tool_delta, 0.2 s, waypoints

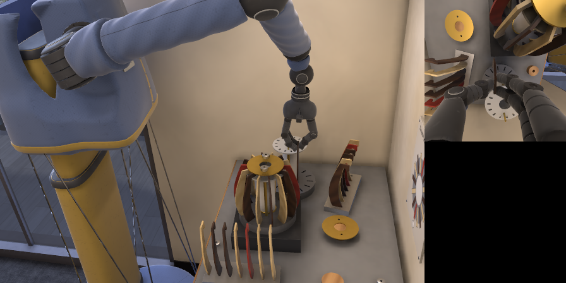R 224 813 1321, -4 100 2, -97 -4 26, 0, tips 0 -11 176, 15 9 178, -15 10 177. Base. Camera 1071, -5 51 86, 100 10 0

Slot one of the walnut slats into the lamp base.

R474526512498502478501t500527484i500477488m500479489 B500500500
